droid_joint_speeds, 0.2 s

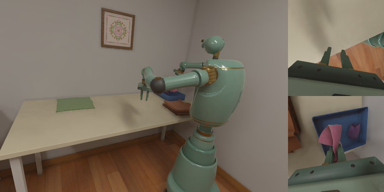R joints 108 79 -106 112 102 -91 0, 459 -445 230, 27 -14 -95, 84 -45 31, 11. L joints 74 53 -70 107 117 -117 21, 459 266 185, 1 0 -100, -94 -34 -1, 31. Torso joints 361. Base. Camera -83 1204 564, 48 -82 -31, -84 -53 11

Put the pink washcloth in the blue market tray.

[-0.06, -0.19, -0.16, -0.49, -0.19, 0.42, -0.36, 0.95, 0.00, 0.00, 0.00, 0.01, 0.00, 0.00, 0.00, 0.72, -0.001, 0.000, 0.000, 0.00]
